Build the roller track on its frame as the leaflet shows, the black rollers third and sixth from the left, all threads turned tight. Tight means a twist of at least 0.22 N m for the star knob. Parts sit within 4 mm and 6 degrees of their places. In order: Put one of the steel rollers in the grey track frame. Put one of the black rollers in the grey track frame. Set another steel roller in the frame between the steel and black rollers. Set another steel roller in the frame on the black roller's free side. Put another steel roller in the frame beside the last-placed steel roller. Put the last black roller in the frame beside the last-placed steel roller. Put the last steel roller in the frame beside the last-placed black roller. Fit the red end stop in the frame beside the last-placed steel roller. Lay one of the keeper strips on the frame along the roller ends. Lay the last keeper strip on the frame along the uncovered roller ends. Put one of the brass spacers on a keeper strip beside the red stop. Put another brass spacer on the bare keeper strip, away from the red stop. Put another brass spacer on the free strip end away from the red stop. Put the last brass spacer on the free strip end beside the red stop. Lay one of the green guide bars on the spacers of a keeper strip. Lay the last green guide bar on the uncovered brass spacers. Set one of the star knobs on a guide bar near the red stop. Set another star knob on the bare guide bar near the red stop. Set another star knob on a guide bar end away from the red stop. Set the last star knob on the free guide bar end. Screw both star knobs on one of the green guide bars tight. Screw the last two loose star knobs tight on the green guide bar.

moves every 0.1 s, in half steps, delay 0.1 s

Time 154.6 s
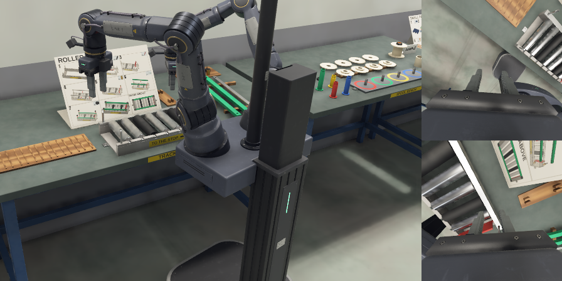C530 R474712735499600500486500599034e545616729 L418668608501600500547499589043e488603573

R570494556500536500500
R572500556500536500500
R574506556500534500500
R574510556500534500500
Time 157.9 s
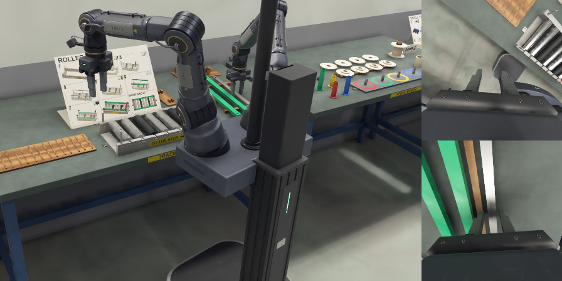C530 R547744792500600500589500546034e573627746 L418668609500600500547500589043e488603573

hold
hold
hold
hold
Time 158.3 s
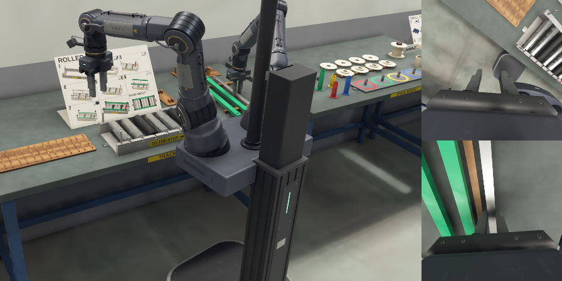C530 R547744792500600500589500546017e573627746 L418668609500600500547500589043e488603573

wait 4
R500500496
hold
hold
hold
R498472494
R492444486500494500500
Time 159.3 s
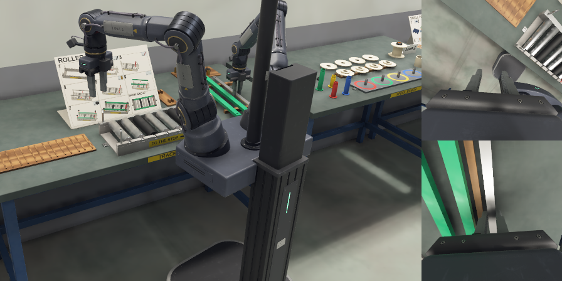C530 R547743792500600500589500546017e573626745 L418668609500600500547500589043e488603573

R481424467500484500500
R472424447500476500500
R464428433500470500500
R460440427500466500500
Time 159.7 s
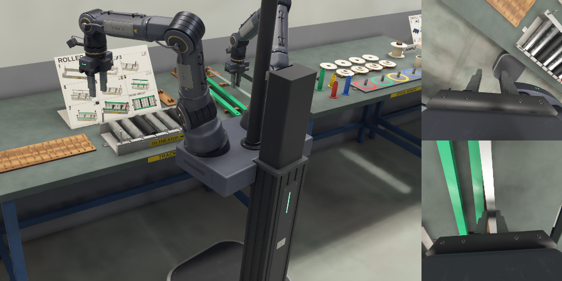C530 R542728783500600501581500558017e575614735 L419668608500600500547500589043e488603573

R456448423500464500500
R456454421498464500500
R456460417498464500500
R456466415500466500500
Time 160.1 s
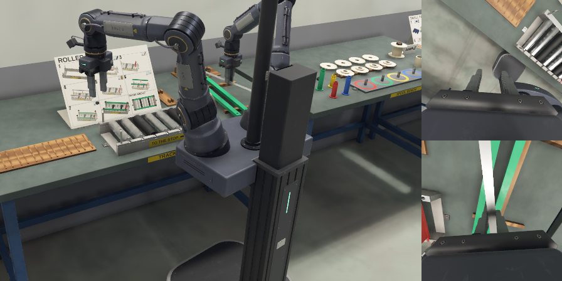C530 R532717767500600500563500578017e577607725 L418668609500600500547500589043e488603573

R455472413500466500500
R453476411500466500500
R453480411498466500500
R453484411498466500500
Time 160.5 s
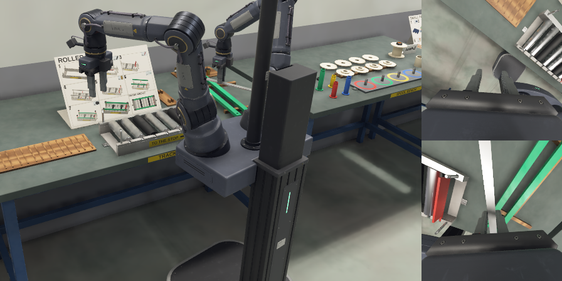C530 R522711747500600501540499592017e576604719 L418668608500600500547500589043e488603573

R453486409500464500500
R453488409500466502500
R451490407498466502500
R449494406498466500500
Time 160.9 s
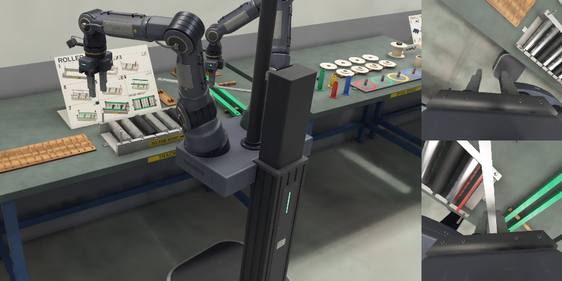C530 R511709727500600500514500599017e571602717 L418668608500600500547500589043e488603573

R449498410500466500500
R445502410500464502500e444510506
R445506412500466502500
R444510414498466500500
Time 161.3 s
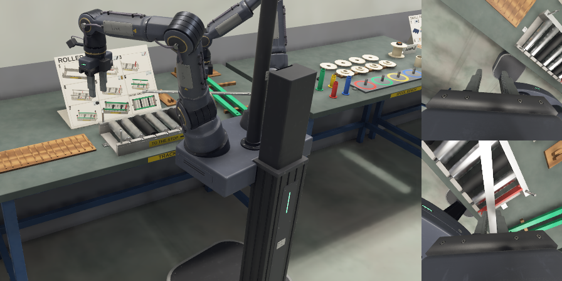C530 R498709707500600500487500599017e559604718 L418668608500600500547500589043e488603573

R444514416498466500500
R442518416500466502500
R442522418500468502500
R446522422500470502500
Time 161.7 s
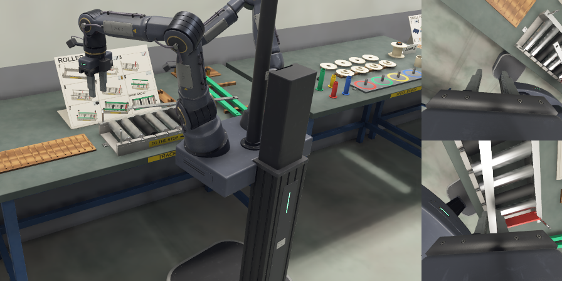C530 R485713688500600500462500592017e540609715 L418668608500600500547500589043e488603573

R456518439500474502500
R469512455498482502500
R485506476498490500500
hold
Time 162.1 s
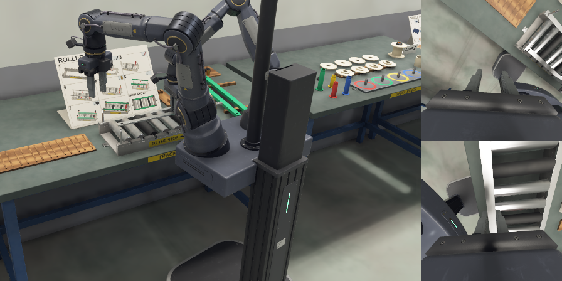C530 R476717676500600500447500585017e530613711 L418668608500600500547500589043e488603573

R502498500
R502498500500500502500
hold
hold
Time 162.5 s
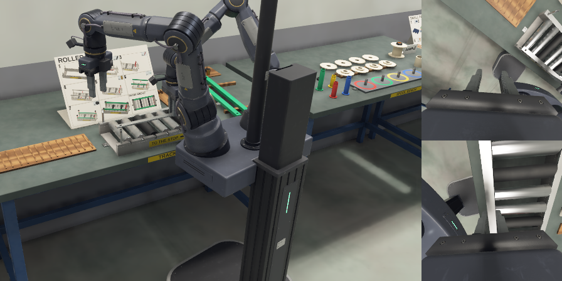C530 R476717676500600500446500584017e529613711 L418668608501600500547500588043e488603573

hold
hold
R504498502
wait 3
R504506500
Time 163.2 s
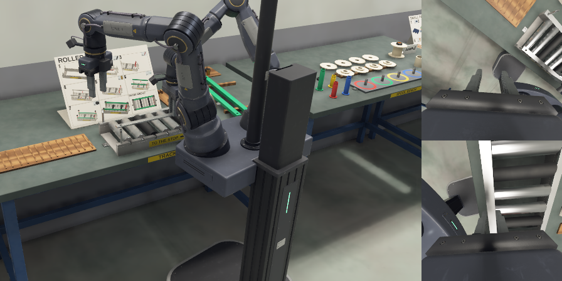C530 R476717676500600500446500584017e530613711 L418668608501600500547500589043e488603573

R504516498
R504518498
R504516500
hold
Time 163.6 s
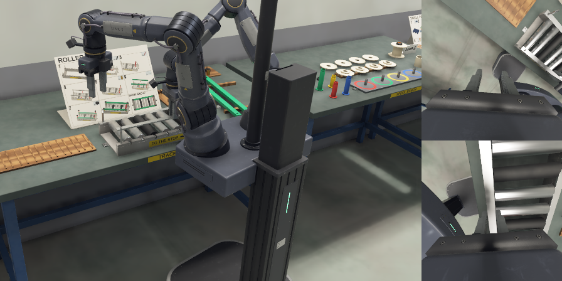C530 R476721676500600500446500584017e528614711 L418668608501600500547500589043e488603573

hold
R502498500
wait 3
R502502500
R502526500
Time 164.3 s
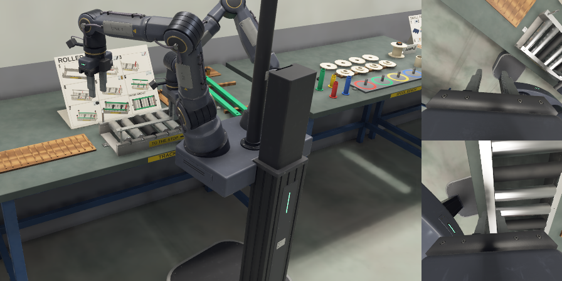C530 R476721676500600500446500584017e527615711 L418668608501600500547500589043e488603573

R502550498
R504550498
R504536498
R504524498
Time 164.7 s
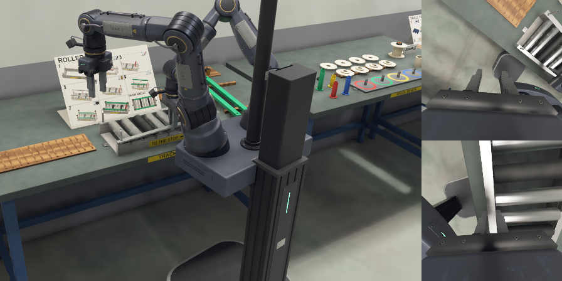C530 R476732676500600500446500584017e522619710 L418668608501600500547500589043e488603573

R504518498e488514504
R504514500
R504510500
hold
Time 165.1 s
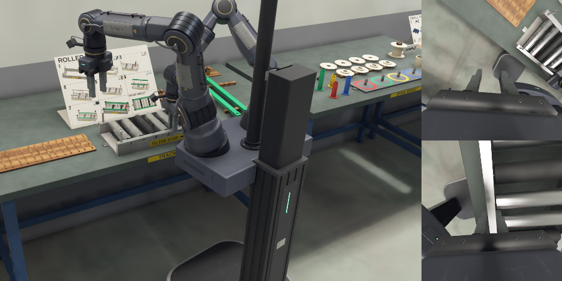C530 R476735676499600499446500584017e520621711 L418668608501600500547500589043e488603573

R504500498502500498500
hold
hold
R504500498500500500510
R504500498500500500509
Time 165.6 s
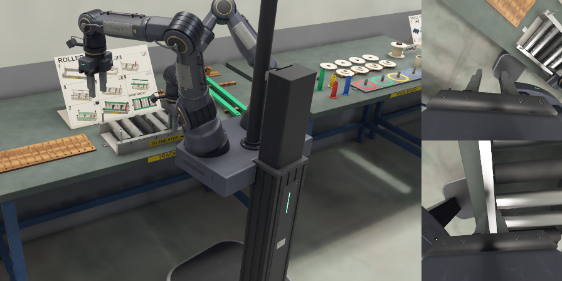C530 R476735676500600500447499585017e520621710 L418668608501600500547500589043e488603573

hold
hold
R502494500
R504472502
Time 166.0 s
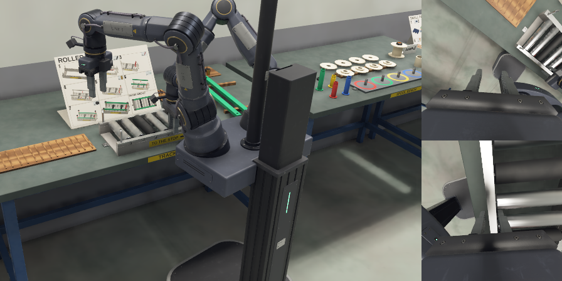C530 R476735675500600500446500584026e520621710 L418668608501600500547500589043e488603573

R510446506
R531434521500502500500
R555434536500504500500
R573448548500506500500
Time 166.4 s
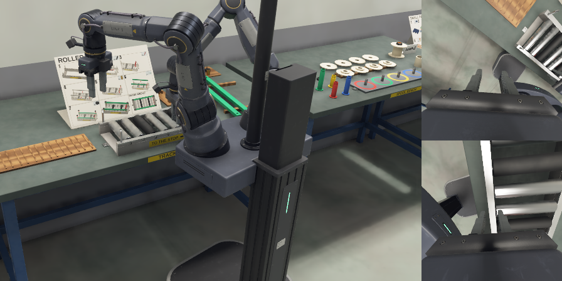C530 R482722680500600500448499585026e532613713 L418668608501600500547499589043e488603573

R582460554500506500500
R584474554498506498500
R584478554500508498500
R588482559500510498500
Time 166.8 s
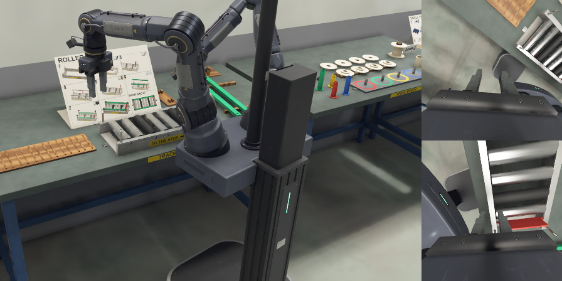C530 R500715692500600500452500588026e554605717 L418668608501600500547499589043e488603573

R586484557500510500500
R588488559500510500500
R588490561500510498500
R586494561500512498500
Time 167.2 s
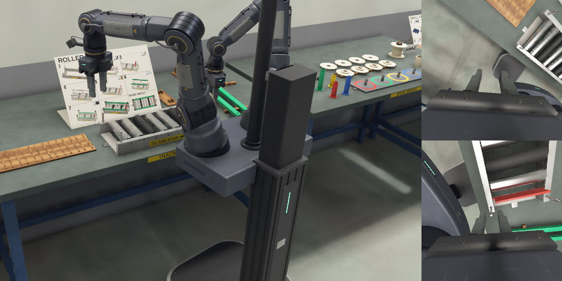C530 R519713705500600500459500591026e576601714 L418668608501600500547499589043e488603573

R586496557500512500500
R588496555502508500500
R591496551
R595496545
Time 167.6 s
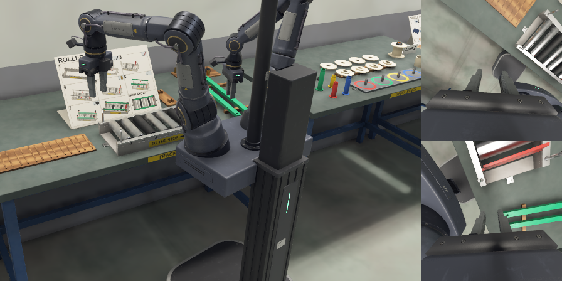C530 R538712717499600500465500594026e593599702 L418668608501600500547500589043e488603573

R597496541500494498500
R599496535500488498500
R599496531500484498500
R599496527502480498500
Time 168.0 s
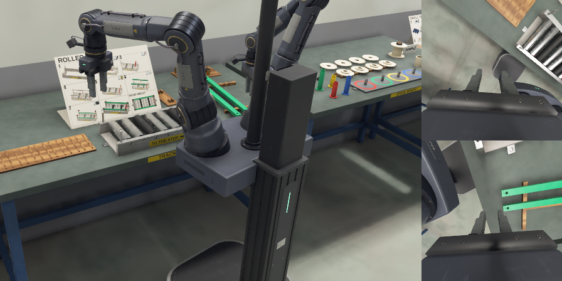C530 R557711724499600499460500592026e599598690 L419668608501600500547500589043e488603573

R599496525502480498500
R582496518500484498500
R558496514500488498500
R532498511500492498500
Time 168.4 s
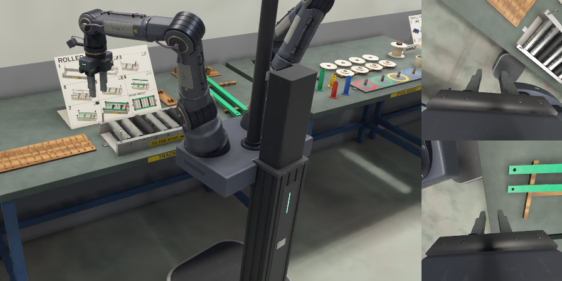C530 R576711729499600500448500586026e601598679 L419668608500600500547500589043e488603573

hold
hold
hold
hold
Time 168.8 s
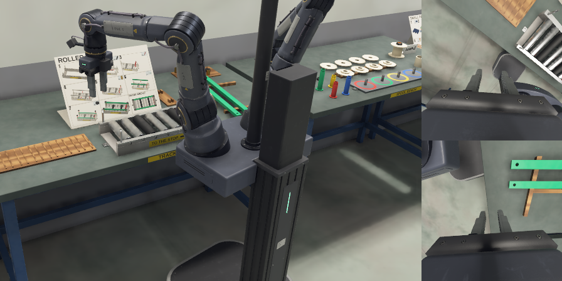C530 R578711730500600500446500584026e601598678 L419668608500600500547500589043e488603573

hold
R498502500
hold
R500500500
hold
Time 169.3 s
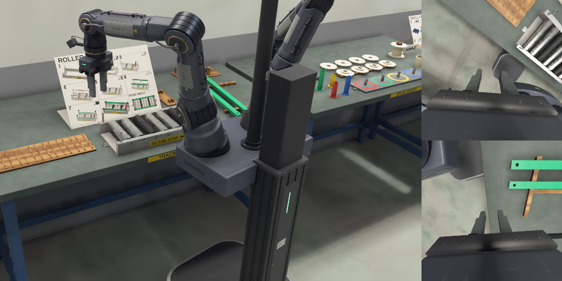C530 R578711730500600500446501584026e601598679 L419668608500600500547500589043e488603573

hold
B500499502
B498498507
B496495515
B494492524
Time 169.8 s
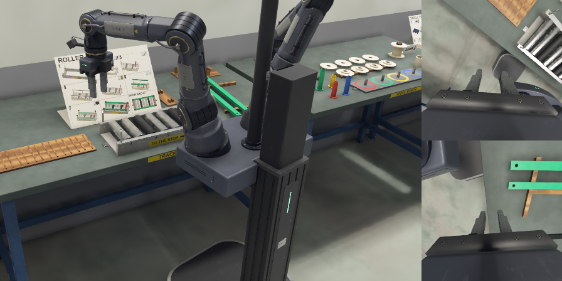C530 R577711730500600500444501583026e601598680 L420668605501600500544500590043e491603572

B493490532
B491488539
B489485548
B488482554
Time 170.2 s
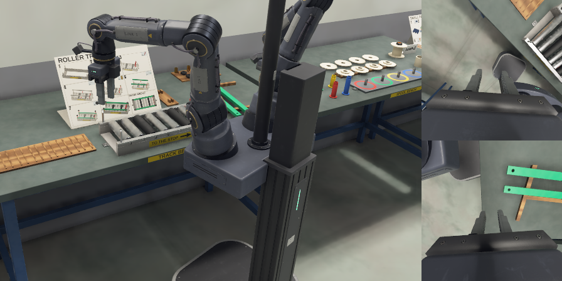C530 R572711734501600500435501576026e602598687 L431668592500600500534500594043e505603567

B487480560
B486479564
B485478569
B484476573
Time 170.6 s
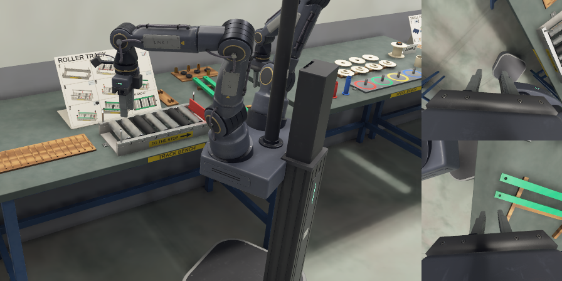C530 R563711739501600500421501562026e601598699 L453668572500600500514500599043e530603562

B483475576
B482474578
B482473581
B482472583
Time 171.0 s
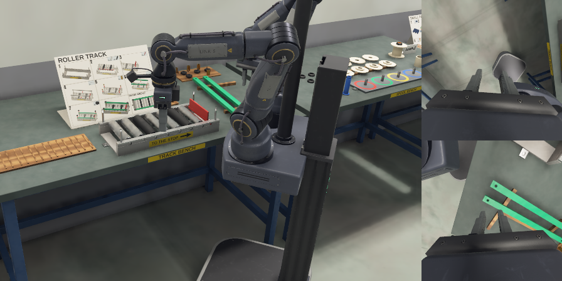C530 R551711743501600500409501541026e597598713 L484668554500600501490499600043e561603563

B483473582
B482473582
B483475578
B483475577
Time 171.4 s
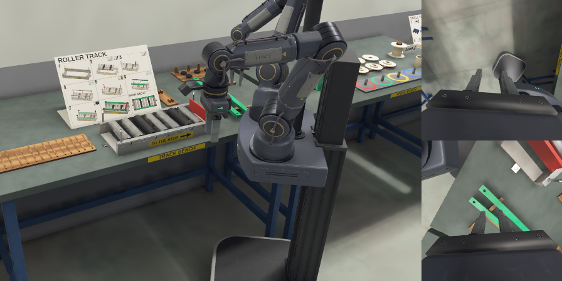C530 R539711744501600500402501520026e592598723 L515668545500600501469499595043e584603569

B484476573
B485478567
B486479564
B487481557
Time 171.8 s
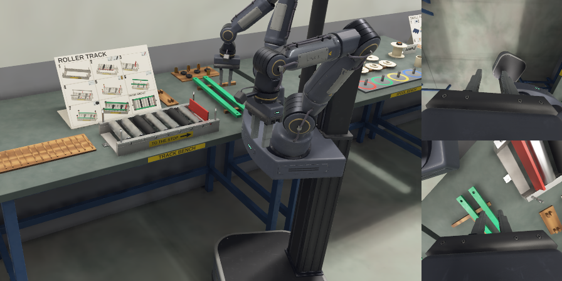C530 R527711742501600500400501498026e584598733 L547668542500600501449499586043e611603581

B489483551
B490486546
B492489537
B493491529
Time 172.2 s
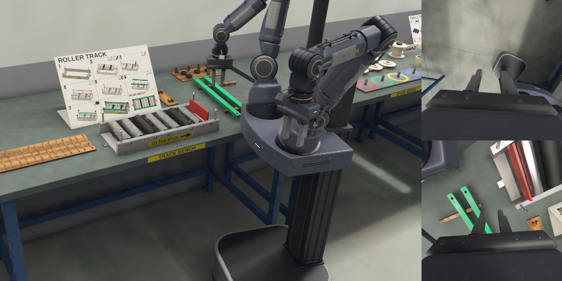C530 R519711739500600500402501482026e575598740 L571668545500600500436500577043e630603596

B495493522
B497495514
hold
hold
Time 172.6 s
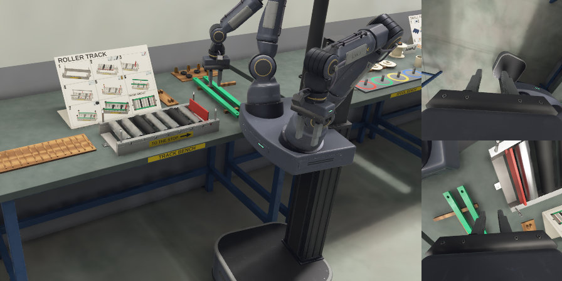C530 R517711738500600500403501478026e572598742 L577668547500600500432500574043e634603600

hold
hold
hold
R501502532500510500500
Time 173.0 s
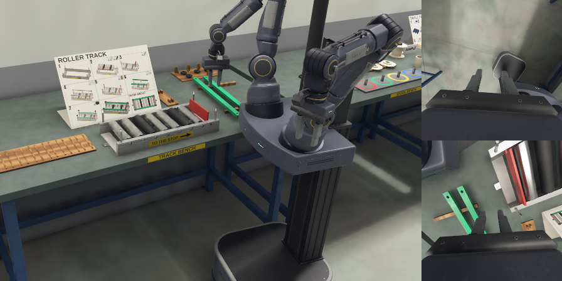C530 R517711738500600500402501478026e572598742 L577668547500600500432500574043e634603600

R502502564500520500500
R503504590500530500500
R503508606500534500500
R503508612500536500500
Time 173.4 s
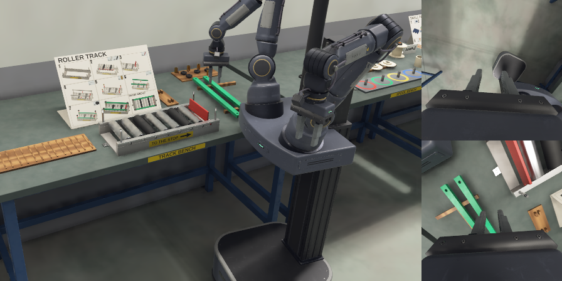C530 R517712756500600499400500498026e569597741 L577668547500600501432500574043e634603600

R503508610502534500500
R499508614502534500500
R493508612502534500500
R485508610502532500500
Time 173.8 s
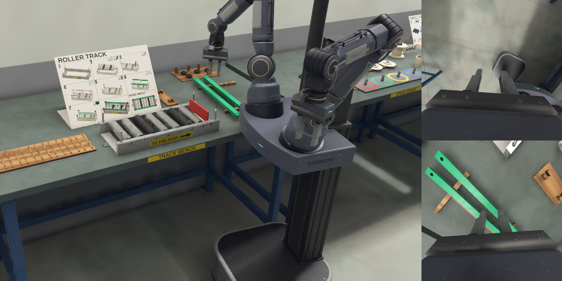C530 R517714777500600499402501521026e559597742 L577668547500600501432500574043e634603600

R479506607500528500500
R473508607500526500500
R469512607502524500500
R475518607502524500500
